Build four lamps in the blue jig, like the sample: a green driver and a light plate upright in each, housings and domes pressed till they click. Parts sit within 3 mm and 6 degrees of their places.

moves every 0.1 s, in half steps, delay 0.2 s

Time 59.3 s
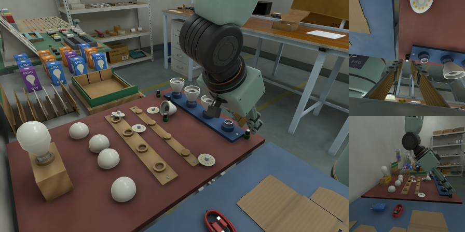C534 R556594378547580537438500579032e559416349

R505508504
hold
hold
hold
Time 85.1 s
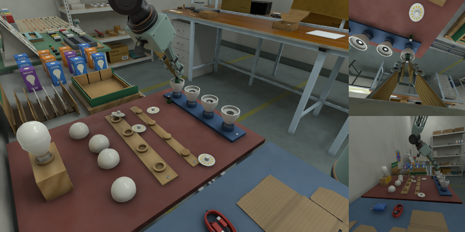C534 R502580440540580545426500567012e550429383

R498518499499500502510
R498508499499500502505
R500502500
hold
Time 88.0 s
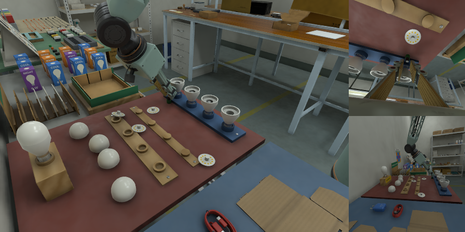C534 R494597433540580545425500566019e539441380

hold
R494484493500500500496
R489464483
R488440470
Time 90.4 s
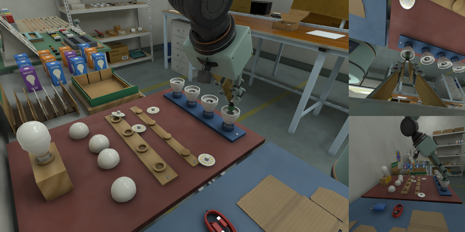C534 R544575388539581544425500567013e571406352

R501524498501500503500
R499534497
R500534500
R500528500
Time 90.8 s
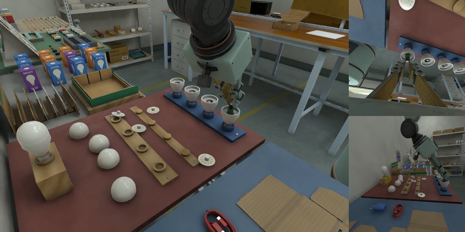C534 R544579387539580545425499567013e570407352

R502518501
hold
R500502500
hold
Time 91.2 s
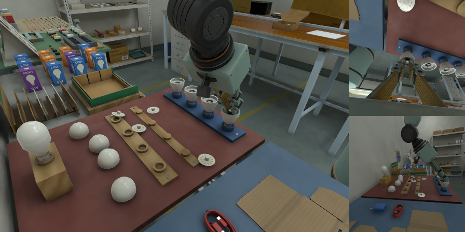C534 R544584387539580545425499567013e565411351

hold
R500500500500500500510
R500500500500500500505
hold
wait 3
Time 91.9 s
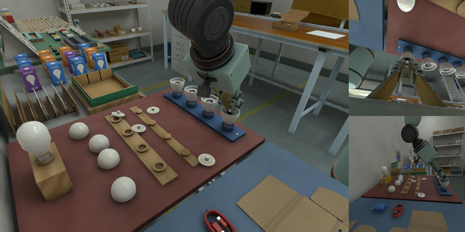C534 R544584387538581545425499566013e566411352

hold
hold
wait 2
R498482499499500502500
R491466501497500503514
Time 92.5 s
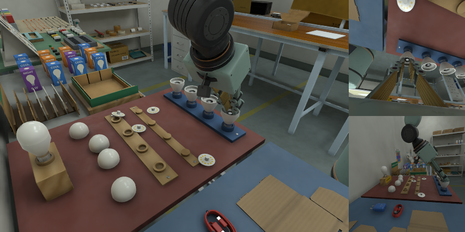C534 R544584387538581545425499566018e566411352

R466464511488500508500
R434478518482500515500
R412496525477500517500
R401510525476500519500
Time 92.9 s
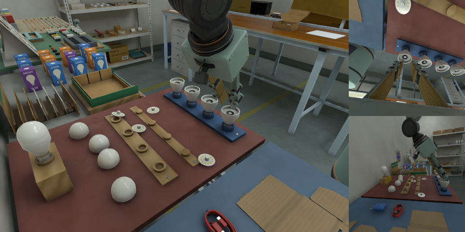C534 R537578389533586539425499567032e572406356

R395520529475500521500
R395520529476500523500
R398520528476500525500
R398522528476500525500
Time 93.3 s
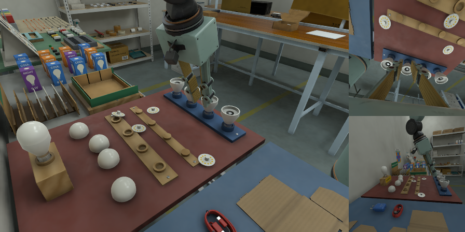C534 R516581395523595523426502567032e570408367

R397520530474500524500
R395522529474500524500
R395520529476500525500
R398522528476500525500
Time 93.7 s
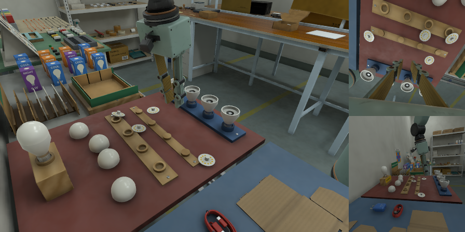C534 R495585400509599505426503567032e565413379

R398522528475500527500
R398522528473500526500
R396522527473500526500
R398524526474500524500
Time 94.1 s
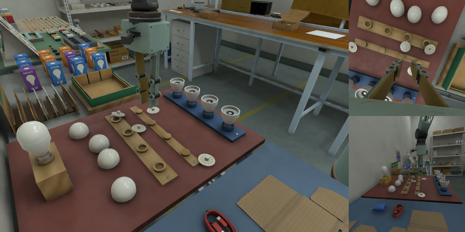C534 R476589405496599490426504567032e560420387

R411526522476500523500
R428526516482502521500
R455526507487502517500
R477522498491502512500
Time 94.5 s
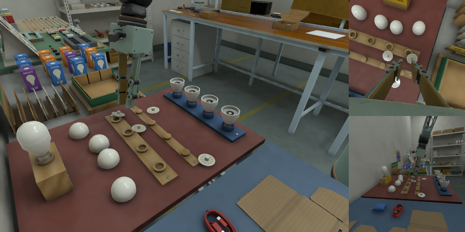C534 R455594411483595473425505566032e551434402

R493514495
hold
hold
hold
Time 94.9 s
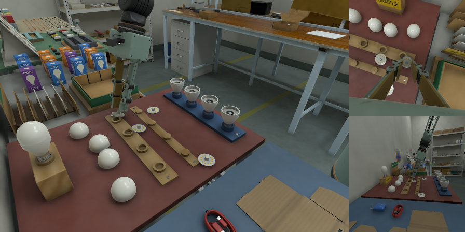C534 R452597410478593469425504566032e550437404

R497508497
R496516494500500500477
R496516494
R499508497
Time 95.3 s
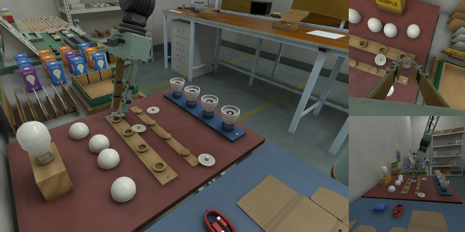C534 R452598410478592469425504566032e549438404

hold
hold
hold
R506486507
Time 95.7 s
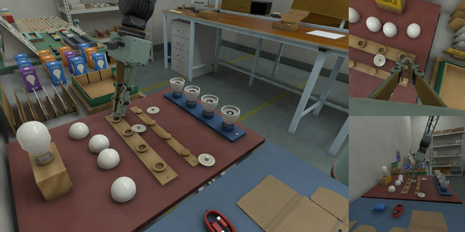C534 R451599410477592469425504566011e548438404

R516470515503500497497
R536456529508500495500
R554454537512500492500
R570454546514500490500
R580456549515500489500
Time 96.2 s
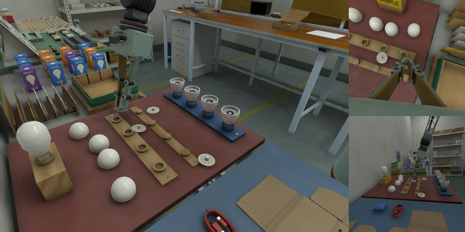C534 R457593414479594473425503566010e554431404

R585462551516498487500
R587464552516498487500
R587466552516500485500
R588466550516500485500
